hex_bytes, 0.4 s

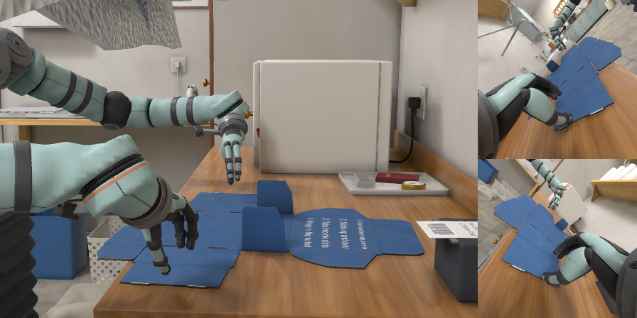R -84 256 762, 13 94 32, 37 -34 86, 40, tips 13 13 104, 18 66 105, 3 66 105. L -15 256 1260, 4 94 -34, -11 35 93, 40, tips 13 -13 105, 18 -66 105, 4 -66 105. Base. Camera 298, 0 17 99, 100 0 0

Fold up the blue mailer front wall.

8117D688E80080080080880080080080080080080080080081383B88D800800800811800800800800800800800800800800800800
